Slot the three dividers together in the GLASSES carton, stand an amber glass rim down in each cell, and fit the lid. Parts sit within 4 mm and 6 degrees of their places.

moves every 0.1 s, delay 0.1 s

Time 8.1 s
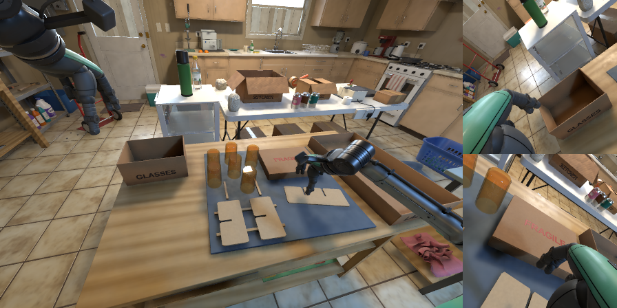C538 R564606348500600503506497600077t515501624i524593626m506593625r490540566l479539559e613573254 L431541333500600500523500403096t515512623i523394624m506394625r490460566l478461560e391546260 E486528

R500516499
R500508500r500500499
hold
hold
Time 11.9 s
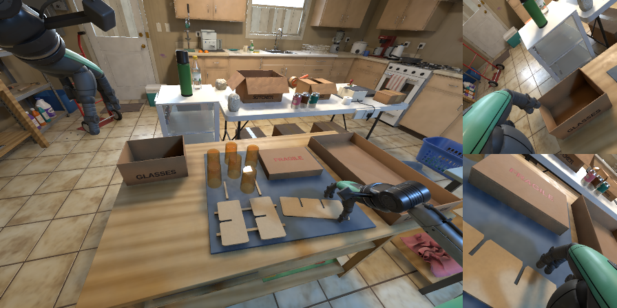C538 R589617333500600502506498600077t515501624i524593626m506593625r490540566l479539559e611580226 L431541333500600500523500403096t515512623i523394624m506394625r490460566l478461560e391546260 E486528

R500504500
R500500500
hold
hold
hold
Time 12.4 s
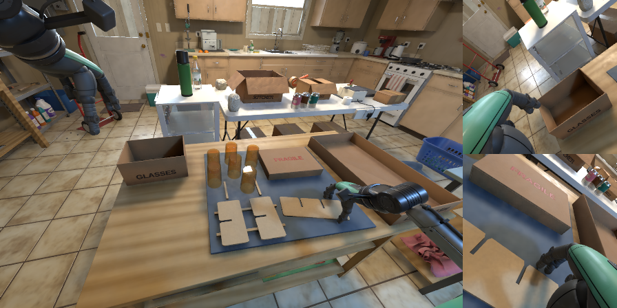C538 R589618333500600502506498600078t515501624i524593626m506593625r490540566l479539559e611580226 L431541333500600500523500403096t515512623i523394624m506394625r490460566l478461560e391546260 E486528

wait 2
Rt500503500i500499500m500498500
R500500499t500506500i500496500m500495500
hold
Rt500506500i500496500m500495500
Rt500501500i500496500m501500500
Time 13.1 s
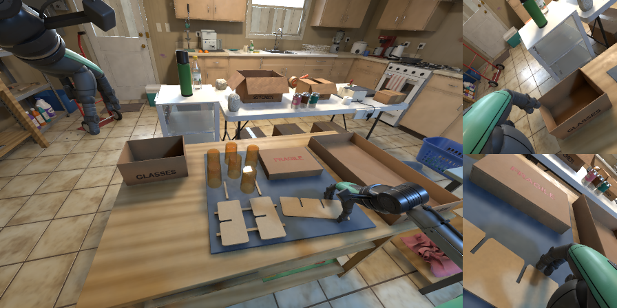C538 R589618333500600502506498600070t515504624i524588625m506589625r490540566l479539559e611580226 L431541333500600500523500403096t515512623i523394624m506394625r490460566l478461560e391546260 E486528

Ri500495500
R500501500t500507501i500499500m500497500
Rt500510500i500498500m500496499r500500498l500500499
Rt500511500r500500497l500500498
Rm500497500l501500498
R501502500t500509500i500496500m500496500r500501498l501501498
Ri500496500m500494500r500501498
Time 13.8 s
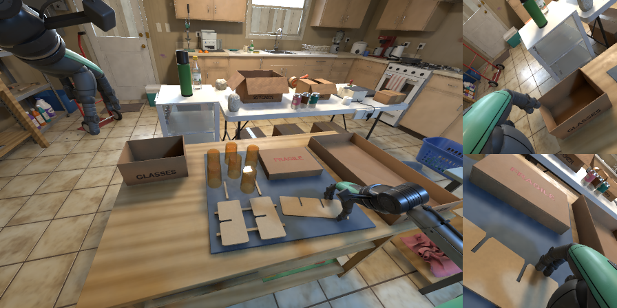C538 R589618333500600503506497600065t515508624i524587625m507588625r490540563l479539557e611580226 L431541333500600500523500403096t515512623i523394624m506394625r490460566l478461560e391546260 E486528

Rm500493500l500501499
R500502500
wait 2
R500501499
hold
Rt500508500i499497500
R501501500
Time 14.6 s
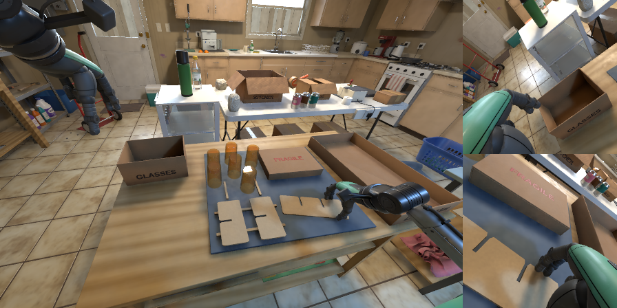C538 R589617333500600503506497600063t515509624i524585625m507588625r490541562l479540556e611580226 L431541333500600500523500403096t515512623i523394624m506394625r490460566l478461560e391546260 E486528

R501500500
hold
R500500499t500509499i500497500r500500499l500500499
Rt501508499i500497500m499494499r500500498l500500498
Rt501509499r500501498
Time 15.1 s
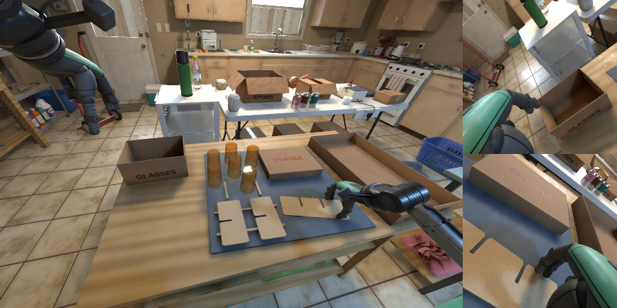C538 R589617333500600502506498600057t515513624i523583625m507586625r490541561l479540555e611580226 L431541333500600500523500403096t515512623i523394624m506394625r490460566l478461560e391546260 E486528

Rt501510499i500496500m499493499r500501498
Rt501511499l500501499
Rt501512499i500495500m500492499r499501498l500501498
R500497500t501513499i500494500m500491499 Lt500496501i501507501m500504500
R500489500t501515499r500501498 L501501500500499499500t500490501i501513501m500510500e499497499
R496479500501499500500 L501501500499498499500t500489501i500514501m500512500e498495499
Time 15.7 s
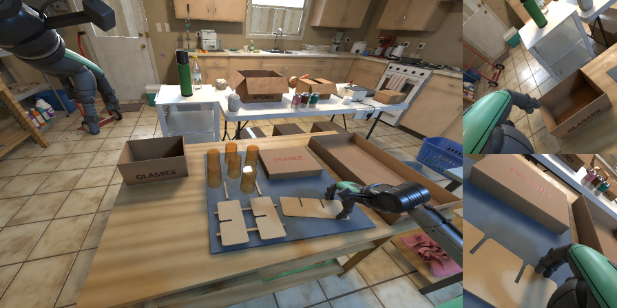C538 R589617333500600502506498600057t515512624i523583626m506586625r490543558l478541552e611580226 L431541333500600500523500403096t515510624i524399625m506396625r490460566l478461560e391545260 E486528

R487470500502496500500 L501501500499497499500t500487500i500512500m500512500e497494498
R475468501504493501500 L501502500499497498500t500488500i500511500m500512500e498494499
R460473502506489501500 L502503500499496498500t500487500i500511500m500512500
R449480501508486502500r500500499l500501499 L503503500499495498500t500487500i500511500m500512500e499495499
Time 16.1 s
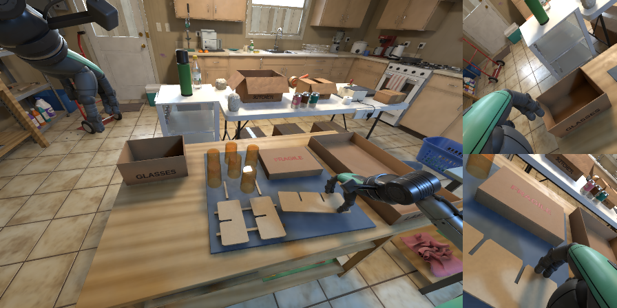C538 R584606333499600505501495600057t514513625i523583626m506586626r490543557l478541552e612579228 L432542333502600499526499404069t515496624i524414626m506410625r490460566l478461560e390543259 E486528

R444483501508484502500 L504504500498494497500t500488500i500512500m500512500
R444483501508484503500 L504504500498494496500t500490500i500512500m500512500e499494499
R444484502508484503500 L504506500497494496500t500491500i500512500m500512500e499495500
R444484502509484503500 L503505500498493497500t500491500i500506500m500511500e499494500
